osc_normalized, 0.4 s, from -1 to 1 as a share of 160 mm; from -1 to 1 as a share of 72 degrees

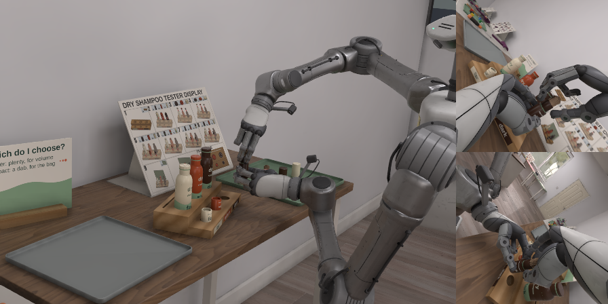R 601 -77 999, 25 15 -96, -23 97 9, 29, tips 15 28 134, 26 73 135, 7 73 136, -11 43 71. L 595 -69 958, 86 -50 -2, -50 -86 0, 20, tips 15 -31 134, 25 -67 135, 7 -68 135, -11 -47 60. Base. Camera -22 1462 1497, 39 -88 -28, -90 -42 7

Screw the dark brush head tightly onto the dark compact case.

[0.000, -0.003, -0.005, 0.000, 0.000, 0.000, 0.80, 0.012, 0.067, 0.000, 0.000, -0.067, 0.000, 0.002, -0.072, -0.001, 0.000, 0.000, 0.000, 0.000, 0.000, 0.000, 0.000, 0.000, 0.000, 0.90, 0.000, 0.000, 0.000, 0.000, 0.000, 0.000, 0.000, 0.000, 0.000, 0.000, 0.000, 0.000, 0.000, 0.000, 0.000]
